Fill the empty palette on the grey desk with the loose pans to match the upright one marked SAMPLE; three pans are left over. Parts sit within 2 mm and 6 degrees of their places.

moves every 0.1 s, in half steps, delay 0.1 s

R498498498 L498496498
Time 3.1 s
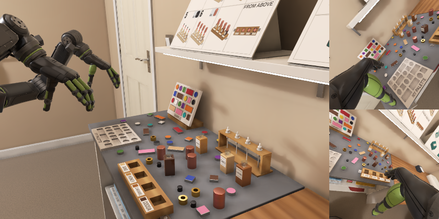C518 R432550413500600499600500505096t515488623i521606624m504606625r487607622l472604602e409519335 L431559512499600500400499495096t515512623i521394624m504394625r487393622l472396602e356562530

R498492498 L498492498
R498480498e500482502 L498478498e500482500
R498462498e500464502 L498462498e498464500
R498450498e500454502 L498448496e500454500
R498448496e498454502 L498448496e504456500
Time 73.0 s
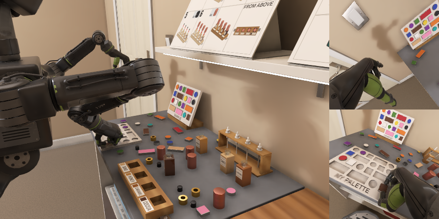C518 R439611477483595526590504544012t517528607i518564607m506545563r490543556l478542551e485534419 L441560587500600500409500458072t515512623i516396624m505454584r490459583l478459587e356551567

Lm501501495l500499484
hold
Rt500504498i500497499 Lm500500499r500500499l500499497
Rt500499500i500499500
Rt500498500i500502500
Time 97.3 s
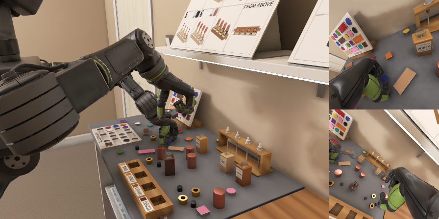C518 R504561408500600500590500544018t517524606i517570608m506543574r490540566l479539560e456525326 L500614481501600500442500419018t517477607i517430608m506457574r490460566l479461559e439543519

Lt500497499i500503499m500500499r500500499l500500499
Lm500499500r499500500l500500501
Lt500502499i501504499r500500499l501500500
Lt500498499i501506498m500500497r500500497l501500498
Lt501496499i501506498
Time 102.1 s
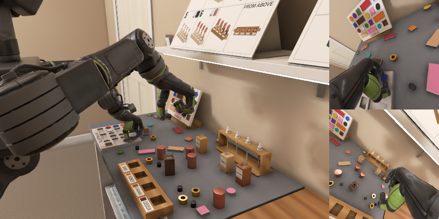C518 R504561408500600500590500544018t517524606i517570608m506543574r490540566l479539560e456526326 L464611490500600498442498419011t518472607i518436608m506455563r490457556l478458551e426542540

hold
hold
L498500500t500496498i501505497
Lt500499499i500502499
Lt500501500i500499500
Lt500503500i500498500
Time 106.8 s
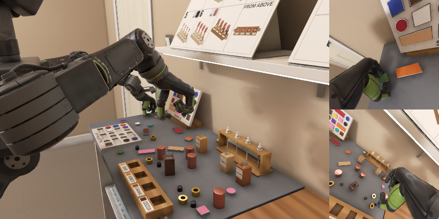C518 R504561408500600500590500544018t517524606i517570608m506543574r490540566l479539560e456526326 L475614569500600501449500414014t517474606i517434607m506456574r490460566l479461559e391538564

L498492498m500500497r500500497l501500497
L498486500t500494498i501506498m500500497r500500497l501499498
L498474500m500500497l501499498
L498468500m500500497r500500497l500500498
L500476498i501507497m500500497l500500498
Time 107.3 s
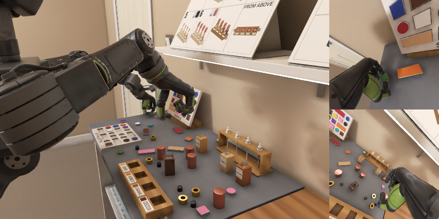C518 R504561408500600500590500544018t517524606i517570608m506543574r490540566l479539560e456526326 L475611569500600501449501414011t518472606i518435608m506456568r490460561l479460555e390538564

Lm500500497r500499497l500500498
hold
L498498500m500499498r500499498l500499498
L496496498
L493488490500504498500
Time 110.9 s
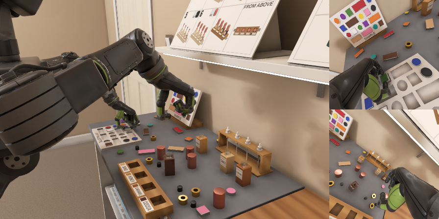C518 R504560408500600500590500544018t517524606i517570608m506543574r490540566l479539560e456526326 L453611515497598480409489460012t518472606i518435608m506454563r490457555l478458551e379539567

L500500498516500499500
L500500498520500499500
L500500498520500499500
hold
L500498500504500500500
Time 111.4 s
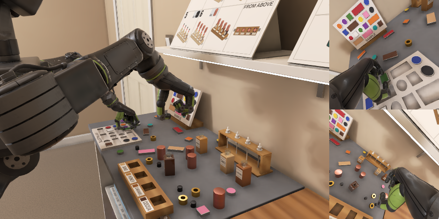C518 R504560408500600500590500544018t517524606i517570608m506543574r490540566l479539560e456526326 L453612515498600493409495458012t518472607i518435608m506454563r490457555l478458551e385540566

hold
hold
hold
Lt499498499i501504499
Lt501500500i500501500
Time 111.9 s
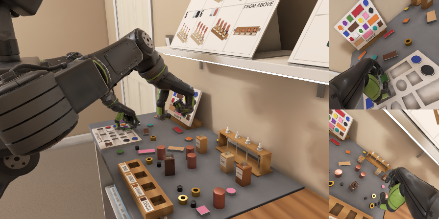C518 R504560408500600500590500544018t517524606i517570608m506543574r490540566l479539560e456526326 L453612515498600495409496458012t518472607i518435608m506454563r490457555l478458551e386540566

L498494500t500502500i500498500e500492500
L498488500e500486500
L504480504500504500500
L515470509502510500500t499503500i499496500m500501505r500502504l500502504
L537474524504514500500m500502507l500501503
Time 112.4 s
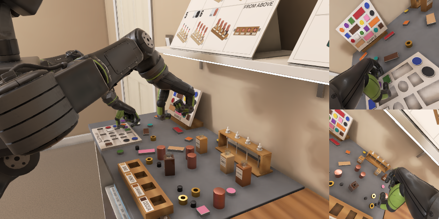C518 R504560408500600500590500544018t517524606i517570608m506543574r490540566l479539560e456525326 L454609516498600495408496460015t518474607i518433608m506455563r490457556l478458551e386537566

L564484540506520498500m500502507r500502507l501502505
L579494548504524496500m500500506r500500504l500500503
L581496550504524496500m500500504r500500502l500500503e520488493
L566500542504520496500m500500503r500500502l500500502
L546508529504514496500
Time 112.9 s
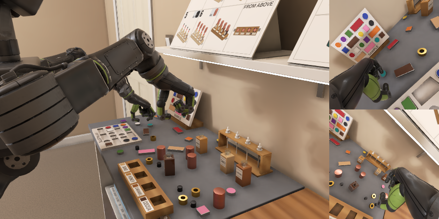C518 R504561408500600500590500544018t517524606i517570608m506543574r490540566l479539560e456526326 L472606527499600500402499478018t517477607i517430608m506456573r490459562l478460557e388534565

L525514517502508498500r500500502
L508516508r500500502l501500501
L500512502
L496506500r500501501
Ll500501501
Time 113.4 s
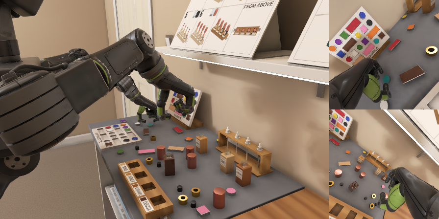C518 R504561408500600500590500544018t517524606i517570608m506543574r490540566l479539560e456526326 L477609530500600501401500484018t517477607i517430608m506457574r490459566l479460559e391535564

hold
hold
hold
L500508502
L504518506498500500500
L502520504
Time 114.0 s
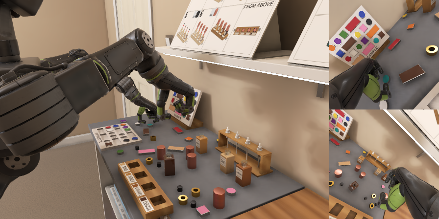C518 R504561408500600500590500544018t517524606i517570608m506543574r490540566l479539560e456526326 L477611530500600501401500483018t517477607i517430608m506457574r490460566l479461559e391536564

L500512502
L498504500
L498500500
hold
Lt501488500i502511500
Lt500497499i500502499
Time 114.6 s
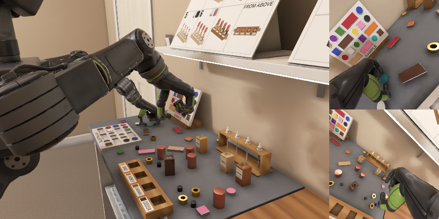C518 R504561408500600500590500544018t517524606i517570608m506543574r490540566l479539560e456526326 L478614531500600500401500483018t517477607i517430608m506457574r490460566l479461559e392538564

Lt500497500i500503500
Lt500502499i500502499
Lt500499499i501505499m500500498r500499498l500500498
Lt500496498i501507497m500500497r500500497l501500497
L498496500m500500497r500500497
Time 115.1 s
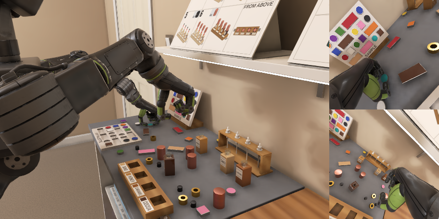C518 R504561408500600500590500544018t517524606i517570608m506543574r490540566l479539560e456526326 L478614531500600500401500483012t517473606i518435608m506457574r490460565l478461559e392538564

L498490500t501494498i501506498m500500497r500500497l501499497
L498480500t501494498m500500497r500500497
L498468500m500500497r500500497l500500498
L498470500i501507497m500500497r500500497l500500498
hold
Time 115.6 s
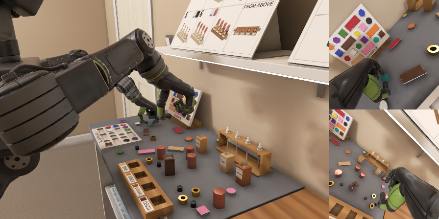C518 R504561408500600500590500544018t517524606i517570608m506543574r490540566l479539560e456526326 L478610531500600500401500483011t518472607i518436608m506457568r490460560l479460555e391536564

Lm500500497r500499497l500499498
hold
hold
L494488492500504500500m500499498r499499499l500499499e498488500
L485480485498512500500e488480503
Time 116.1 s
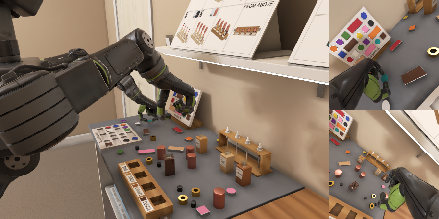C518 R504561408500600500590500544018t517524606i517570608m506543574r490540566l479539560e456526326 L478608531500600500401500484011t518472607i518436608m506457565r490459557l478459552e391535564

L468484470496520502500
L451494455494526506500m500499499r500498499
L445496445494530506500
L441498441494532506500
L438498437494532508500
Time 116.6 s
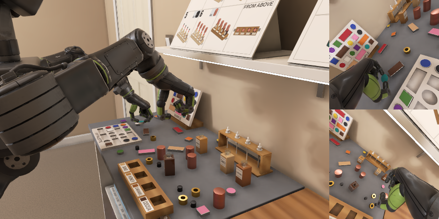C518 R504560408500600500590500544018t517524606i517570608m506543574r490540566l479539560e456526326 L467606520496600497400496506011t518472607i518436608m506455562r490457556l478459551e386533565

L438498437494532508500e492492500
L440498437494534508500e496488500
L440500437494534508500
L440500437496532508500
L440500437497532510500
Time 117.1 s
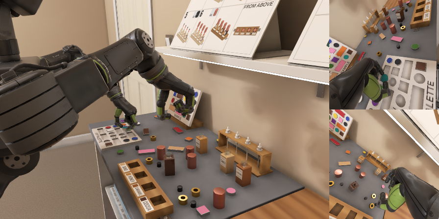C518 R504561408500600500590500544018t517524606i517570608m506543574r490540566l479539560e456525326 L451606503487599495407490536011t518472607i518436608m506455562r490457556l478459551e384531566

L443500441499532510500
L447502447498528508500e522492493
L457504456498520506500
L468506466498514504500
L481510481
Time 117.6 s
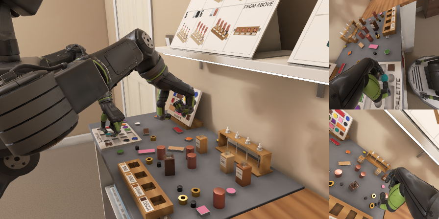C518 R504561408500600500590500544018t517524606i517570608m506543574r490540566l479539560e456526326 L438607489479598498419484557011t518472607i518436608m506455562r490457556l478459551e388530564

L492512492
hold
hold
L498498502
hold
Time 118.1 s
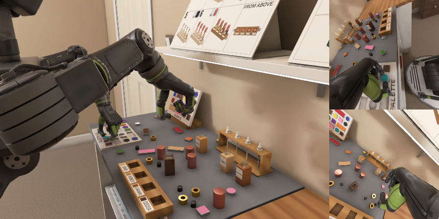C518 R504560408500600500590500544018t517524606i517570608m506543574r490540566l479539560e456526326 L436609487479598498421484558011t518472607i518436608m506455562r490457556l478459551e390532564

hold
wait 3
L502504500500502502500
L504508500502502502500t499494497
L502508502502500502500
L500506502
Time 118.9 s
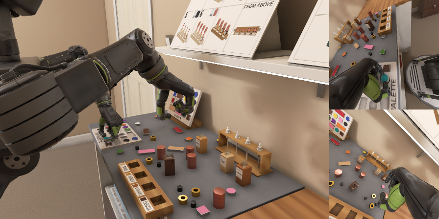C518 R504561408500600500590500544018t517524606i517570608m506543574r490540566l479539560e456526326 L437610487478597499421482559011t517472607i518436608m506455562r490457556l478459551e391532564

L500504502
L502502502
hold
L500500502500500498500
L498500500504500492500
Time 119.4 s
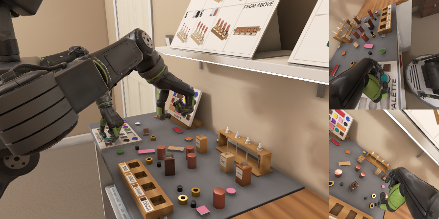C518 R504560408500600500590500544018t517524606i517570608m506543574r490540566l479539560e456526326 L437611487477597499421482559011t517472607i518436608m506455562r490457556l478459551e392532563

L496500500507500486500
L496500498509500483500
L496500498509500483500
L496498500505500488500
L498498500
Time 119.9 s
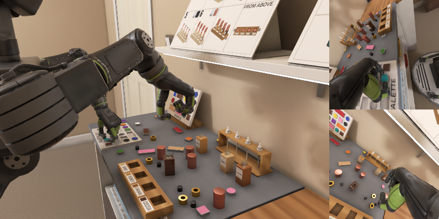C518 R504560408500600500590500544018t517524606i517570608m506543574r490540566l479539560e456526326 L437611487490599506419488558011t517472607i518436608m506455562r490457556l478459551e391535564

hold
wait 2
Lt500497498i501503499
Lt500501500i500501500
Lt500502500i500498500
Lt500503500
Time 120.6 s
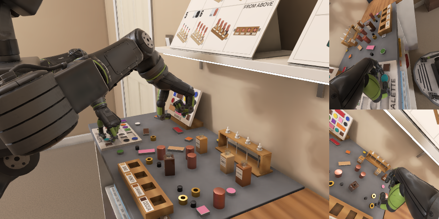C518 R504560408500600500590500544018t517524606i517570608m506543574r490540566l479539560e456526326 L437611487491599506419489558011t517472607i518436608m506455562r490457556l478459551e390536564

Li500498500
Lt500500499i500498500m500501504r500502504l500501501
L498496500t500499500m500501505
L498488500l500500501
L502478496500504500500t500502500i499497500m500501503r500500502l500500502
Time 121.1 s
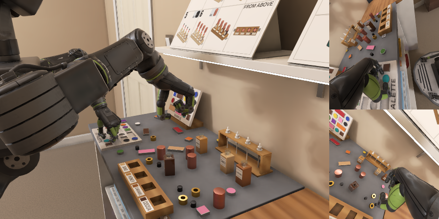C518 R504560408500600500590500544018t517524606i517570608m506543574r490540566l479539560e456526326 L437611487491599506419489558015t517474607i518433608m506456566r490459559l478459552e390535564

L511470485498508496500m500501505r500500502l501501505
L526474462496516494500m500500505e541478482
L543486438496522492500m500500504r500500502l500500503e576486466
L552496425496524492500r500500502l500500502e588498459
L554498423494522492500m500500502r500500502e582508455
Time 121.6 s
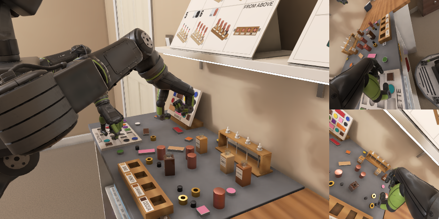C518 R504560408500600500590500544018t517524606i517570608m506543574r490540566l479539560e456526326 L442606479495600505426493566018t517476607i517430608m506456572r490459562l478460557e399531560

L545502437494518492500r500500502e562510462
L530510456494514494500r500500502l501500501e542514472
L515516475496508496500e525518483
L504518492r500501501
L498512500r500501501l500501501
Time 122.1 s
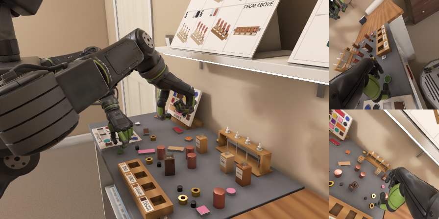C518 R504561408500600500590500544018t517524606i517570608m506543574r490540566l479539560e456525326 L453608464500600501436499577018t517476607i517430608m506456574r490459565l479460559e414534551

L498504502
hold
hold
hold
hold
L502510500
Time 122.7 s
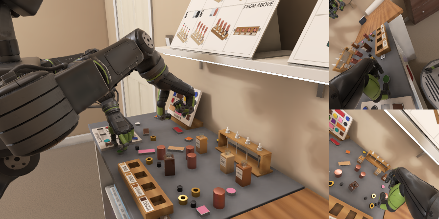C518 R504561408500600501590500544018t517524606i517570608m506543574r490540566l479539560e456526326 L453610464501600500436500577018t517476607i517430608m506456574r490460566l479461560e415535551

L506520500500500502500
L504520500
L500512500
L498504500
hold
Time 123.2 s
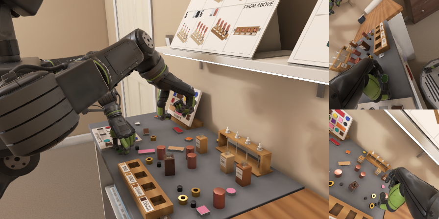C518 R504561408500600500590500544018t517524606i517570608m506543574r490540566l479539560e456526326 L454614464499600501436499577018t517476607i517430608m506456574r490460566l479461560e416538550

Lt501494500i501506500
Lt500493500i500503500
Lt500497499i500503499m500500499r500500499l500499499
Lt499503499m499500500r500500501
Lt500501499i501504498m500500499r500500499
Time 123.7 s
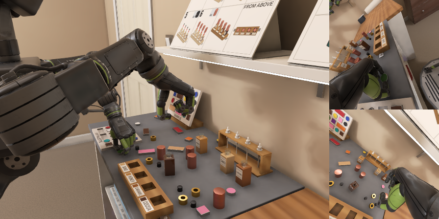C518 R504561408500600500590500544018t517524606i517570608m506543574r490540566l479539560e456526326 L454614464499600501436499577011t517471607i517433608m506456574r490460566l478461560e416538550

Lt500497499i501506498m500500497r500500497l501500498
Lt501495499i501506498
L498494500m500500497r500500497l501499497
L498486500t501494498i501506498m500500497r500500497
L498474500m500500497l500500498
